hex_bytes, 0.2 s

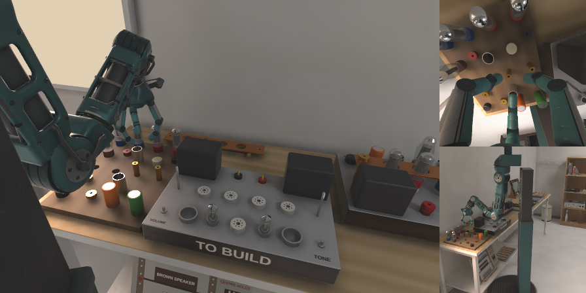R -207 351 625, 1 100 0, 45 -1 -89, 42, tips 0 -29 153, 25 15 153, -26 15 153. Base. Camera 497, 1 52 85, 100 -2 0

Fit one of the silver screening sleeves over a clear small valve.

7DF6448B17F98116CFB6B800800800800800800800800800800800800
